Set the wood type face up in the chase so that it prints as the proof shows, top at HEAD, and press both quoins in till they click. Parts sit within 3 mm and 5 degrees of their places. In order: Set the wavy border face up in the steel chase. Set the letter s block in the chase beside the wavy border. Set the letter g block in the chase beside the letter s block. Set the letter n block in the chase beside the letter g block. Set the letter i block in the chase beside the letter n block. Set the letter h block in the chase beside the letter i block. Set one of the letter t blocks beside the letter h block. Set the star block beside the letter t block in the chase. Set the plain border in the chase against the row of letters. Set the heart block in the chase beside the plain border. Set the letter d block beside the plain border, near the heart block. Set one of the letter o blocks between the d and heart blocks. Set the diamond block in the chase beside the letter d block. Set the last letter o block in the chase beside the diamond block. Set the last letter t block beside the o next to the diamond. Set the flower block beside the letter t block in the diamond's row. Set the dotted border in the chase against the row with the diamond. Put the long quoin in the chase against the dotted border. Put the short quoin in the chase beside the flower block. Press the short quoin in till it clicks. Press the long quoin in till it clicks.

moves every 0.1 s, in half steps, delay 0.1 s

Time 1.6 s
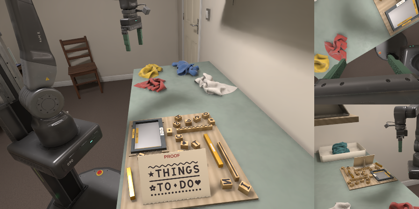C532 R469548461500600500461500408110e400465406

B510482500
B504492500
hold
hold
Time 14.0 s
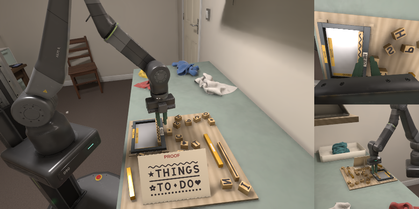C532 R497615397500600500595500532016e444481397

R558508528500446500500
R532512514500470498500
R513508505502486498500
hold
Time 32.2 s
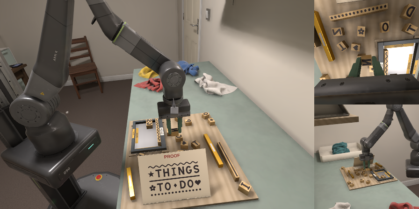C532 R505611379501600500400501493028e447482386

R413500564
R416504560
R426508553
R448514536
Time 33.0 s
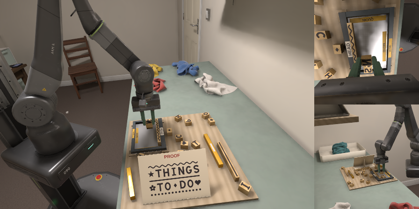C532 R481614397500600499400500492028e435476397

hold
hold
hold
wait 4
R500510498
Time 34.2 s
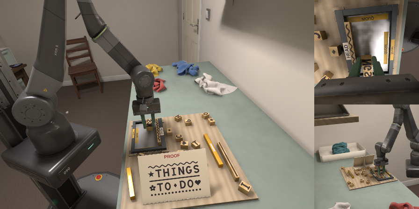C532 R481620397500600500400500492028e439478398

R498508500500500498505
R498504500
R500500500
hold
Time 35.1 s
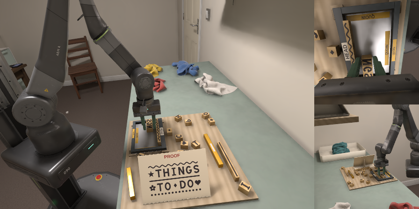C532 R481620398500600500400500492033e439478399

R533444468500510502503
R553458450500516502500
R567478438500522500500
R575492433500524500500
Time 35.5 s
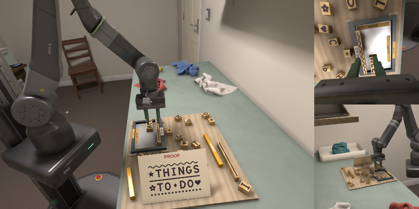C532 R488609391500600500400500500033e435475392

R575498431500524500500
R573498431500524498500
R571498432498524498500
R571500432498524500500
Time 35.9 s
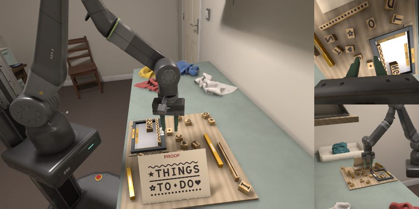C532 R503608378500600501401499516036e445480385

R571500432500524500500
R570498430500524498500
R568498428498526498500
R566498426498524498500
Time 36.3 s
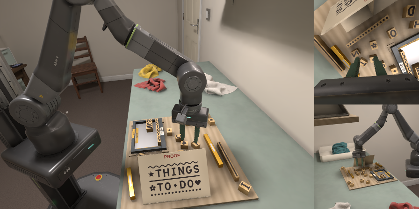C532 R521608361500600501407499537036e455487377

R566498426500524498500
R566498426500524500500
R564500426500524500500
R564504426500524498500
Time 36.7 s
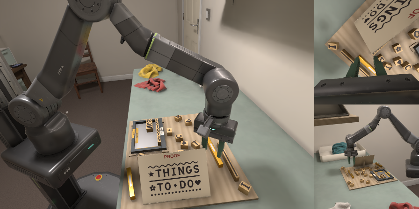C532 R537608344499600500416499554036e465496369

R562508428500524498500
R555522437498520500500
R544534449498516498500
R527534469500508498500
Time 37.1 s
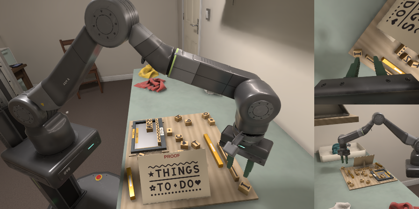C532 R550611329499600500426499568036e474510361

R511526487500504498500
R502514498
hold
hold
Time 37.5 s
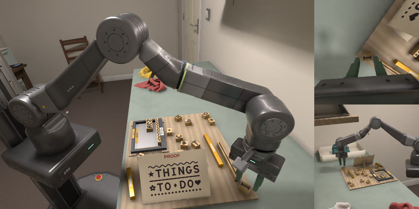C532 R554617324500600500430500571036e478517358

hold
hold
hold
R498498502
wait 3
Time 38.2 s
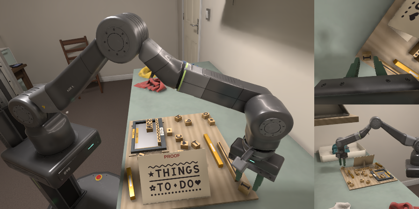C532 R554617325500600500430500571036e478517358

R498506500
R498516500
R498522500
R498522500
R498514500
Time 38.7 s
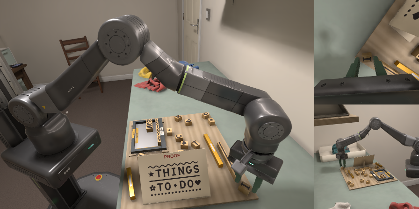C532 R555620325500600500430500571036e479518358

hold
hold
R498498500500500500489
hold
R500500500
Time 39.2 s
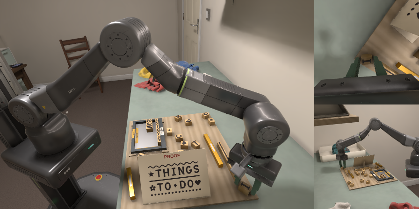C532 R554622325500600500430500571036e479519358

hold
hold
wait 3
R496472498
R492446503500498500500
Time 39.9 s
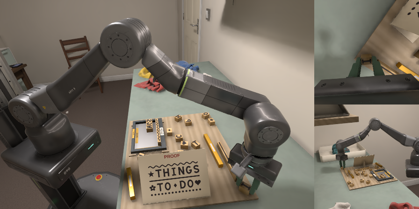C532 R555622325500600500430500571028e480520358

R475440527500492500500
R452456552500486500500
R437474568500480500500
R432490572500476500500
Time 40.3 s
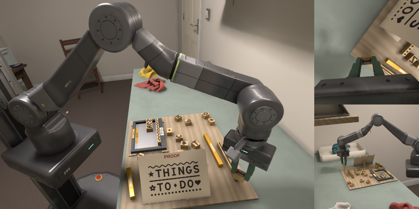C532 R549612330500600500425500567028e473509362

R430498576500474500500
R430498576500474502500
R430498574500474502500
R430498572500472500500
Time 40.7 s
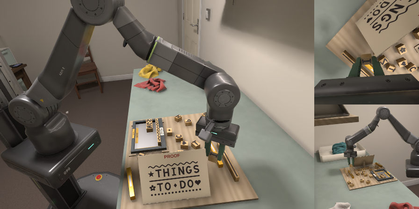C532 R534611347500600499414500551028e464496371

R426498571502472500500
R424498571502474502500
R423498569500474502500
R423498567500474500500
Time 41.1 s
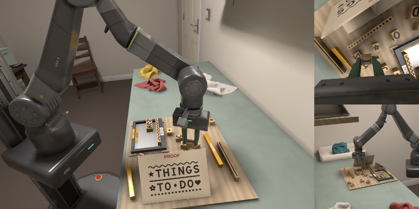C532 R518611363500600500405500532028e454486379

R421498563500474500500
R418498562500474500500
R416498562502474500500
R418500560502474502500
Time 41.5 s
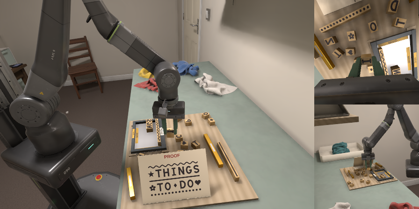C532 R503611376500600499401501514028e444479387

R424504555500478502500
R433508548500482500500
R453514532502488500500
R476518515
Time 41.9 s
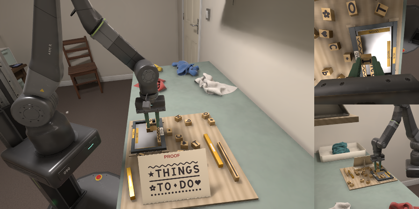C532 R485612390501600499400501494028e435475393

R491512505
hold
hold
hold
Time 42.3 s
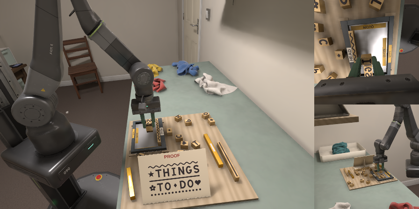C532 R481614392500600500400500493028e435475394

hold
hold
R498500498
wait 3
R500512498
R500524498
R498526500
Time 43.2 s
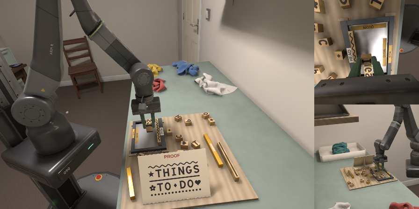C532 R481616392500600500400500493028e436476395

R498524502
R498518502
R498508500500500500504
R498502500
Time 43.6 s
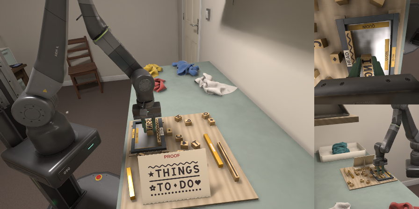C532 R481621393500600500400500493028e441479396

hold
hold
hold
hold
R498480498
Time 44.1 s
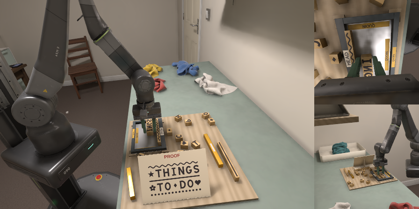C532 R481621393500600500400500493032e442479397

R502464502500498500500
R526466517500486500500
R552476536500474500507
R568488547500466500500
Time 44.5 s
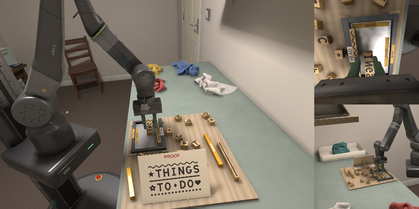C532 R484616394500600500401500488032e438477396

R574496550500460500500
R578498551500458500500
R576500552500458500500
R570502548500462500500
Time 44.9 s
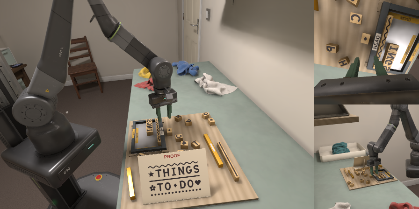C532 R498614404500600500407500464037e444482401

R559504542502468498500
R539508528502480498500
R522512514500490500500
R509508505
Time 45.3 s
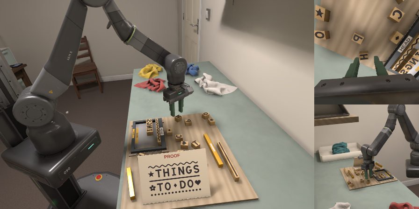C532 R513616415500600500420500439039e451489406

hold
hold
hold
hold
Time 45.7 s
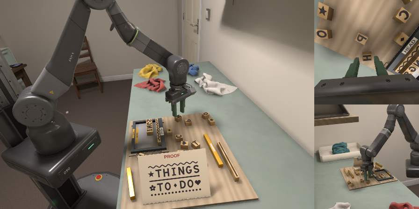C532 R515617415500600500421500438039e453490407

hold
R498496498
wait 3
R496508500
R496518498
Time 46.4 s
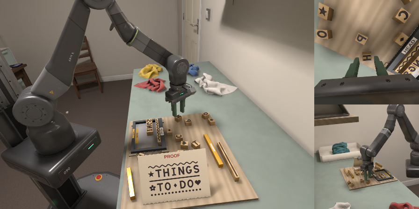C532 R515617415500600500421500438039e453490407

R496522498
R498520498
R498514500
hold
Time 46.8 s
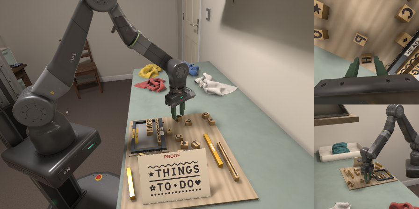C532 R514621415500600500421499438039e455492408

hold
R498498498500500498487
hold
hold
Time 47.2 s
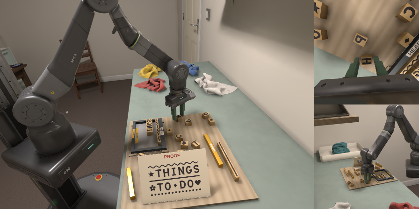C532 R515622415500600500421500438039e455492408

hold
hold
hold
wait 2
R498472498
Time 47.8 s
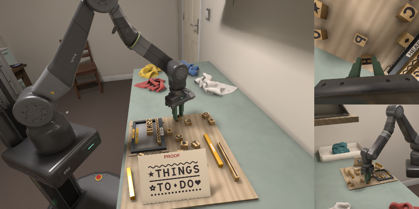C532 R514622415500600500421500438028e455492408

R493446495500502500500
R471442475502514500500
R444456454500528500500
R431474439500536500500
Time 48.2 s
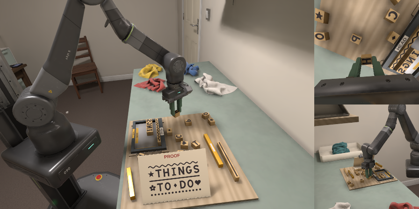C532 R510613412500600500417500444028e449487405

R424490434500538500500
R422498430500540500500
R422500432500540500500
R428504438500538500500
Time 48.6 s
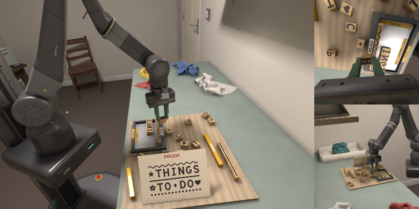C532 R494611397501600500404501471028e439478397

R437508445500532502500
R457514461500520502500
R477518478498510500500
R491512493
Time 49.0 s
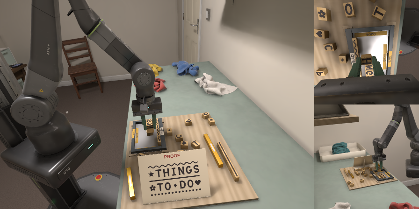C532 R482613387500600501400500492028e435475391

hold
hold
hold
R498512498
R498524500
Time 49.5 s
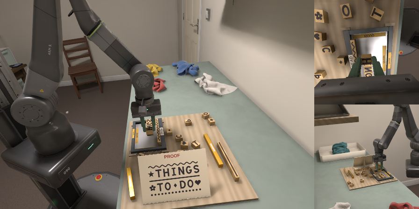C532 R482614386500600500400500492028e436475391

R498528500
R498524502
R498516502502500500500
R498508500502500500505
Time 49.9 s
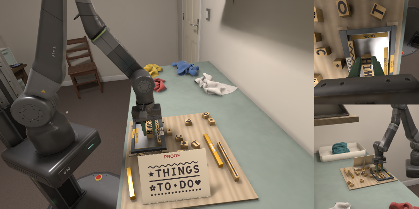C532 R482620387500600500400500492028e441478393

hold
R498500500
hold
hold
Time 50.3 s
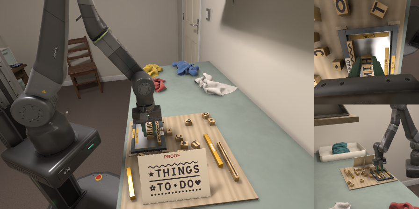C532 R482621387500600500400500492028e442479393

hold
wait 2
R498482498
R497466494500502500500
R490466467500516500500
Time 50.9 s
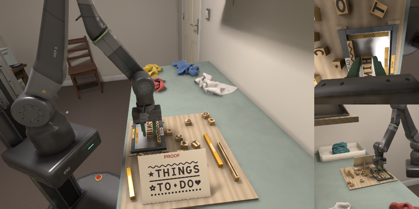C532 R482621387500600500400500492033e441478393

R485476437500530500505
R481486418500540500500
R478496412498546500500
R479502418498544500500
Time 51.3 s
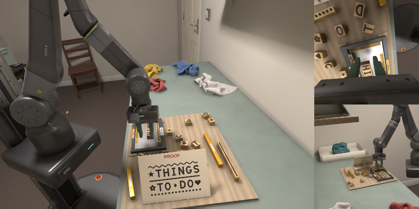C532 R479614375500600501401500512033e436474385

R482506428500536500500
R486510449500524500500
R493512473498512500500
R497508490
